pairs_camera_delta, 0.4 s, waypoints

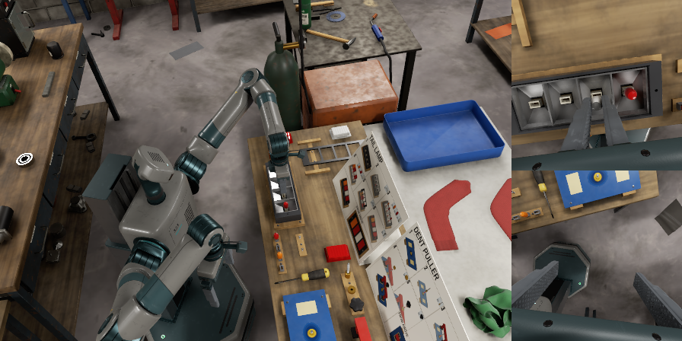R -97 322 1332, 10 66 74, -26 74 -62, 128. L 110 71 1871, 11 66 74, 12 73 -67, 18. Base. Camera 1541, -11 -66 -75

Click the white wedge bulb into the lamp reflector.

R: position x=+0 y=+0 z=+0 | L: position x=+2 y=+14 z=+17 rotation rx=+0.1 ry=+0.0 rz=+0.2 grip=-18 | base forward=+0 left=+0 turn_left=+0.0
